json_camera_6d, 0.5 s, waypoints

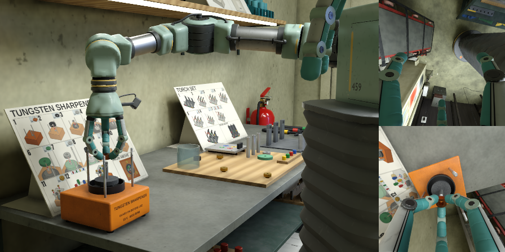R -200 66 1055, 0 99 16, 19 16 -97, 16, tips 0 -16 146, 13 7 146, -14 7 146. L 180 -65 471, 1 99 16, -17 -16 97, 142, tips 0 82 147, 71 -41 147, -71 -41 147. Base. Camera 397, 0 -99 -16
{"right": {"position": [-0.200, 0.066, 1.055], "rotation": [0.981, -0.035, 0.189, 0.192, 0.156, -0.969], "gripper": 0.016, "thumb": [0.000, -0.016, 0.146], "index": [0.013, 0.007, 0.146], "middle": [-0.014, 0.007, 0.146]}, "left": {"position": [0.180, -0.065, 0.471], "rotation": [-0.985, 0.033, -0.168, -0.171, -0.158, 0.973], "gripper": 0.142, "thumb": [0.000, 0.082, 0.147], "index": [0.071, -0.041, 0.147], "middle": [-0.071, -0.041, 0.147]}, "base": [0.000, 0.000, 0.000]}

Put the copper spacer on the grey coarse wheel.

{"right": {"position": [-0.200, 0.074, 1.057], "rotation": [0.981, -0.034, 0.189, 0.192, 0.155, -0.969], "gripper": 0.001, "thumb": [0.000, -0.003, 0.139], "index": [0.000, -0.002, 0.138], "middle": [-0.002, -0.002, 0.139]}, "left": {"position": [0.180, -0.065, 0.471], "rotation": [-0.985, 0.033, -0.168, -0.171, -0.157, 0.973], "gripper": 0.142, "thumb": [0.000, 0.082, 0.147], "index": [0.071, -0.041, 0.147], "middle": [-0.071, -0.041, 0.147]}, "base": [0.000, 0.000, 0.000]}
